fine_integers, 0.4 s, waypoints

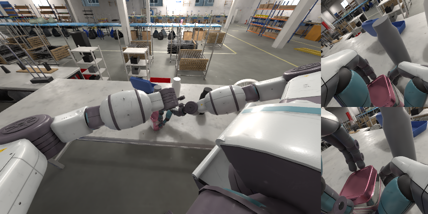R 472 -352 976, 15 79 -60, 96 -26 -10, 69, tips 22 13 153, 29 101 154, 6 104 155. L 474 -335 1054, 7 1 -100, -99 8 -7, 71, tips 21 -11 153, 29 -103 154, 6 -102 154. Head -40 43. Camera 92 -53 1553, 56 -47 -68, -65 -76 0
47247,-35180,97571,-19089,-13914,-8643,6939,2202,1280,15316,2945,10115,15445,567,10403,15498,47408,-33457,105385,-20868,22619,-639,7082,2094,-1117,15300,2934,-10321,15426,629,-10157,15384,-7047,7487

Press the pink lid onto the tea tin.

47256,-35186,97543,-19077,-13859,-8602,5443,2241,3086,15128,2918,8918,15343,630,9604,15415,47373,-33390,105289,-20872,22580,-612,4946,2304,-3222,15154,2938,-8769,15324,638,-9721,15358,-7045,7487
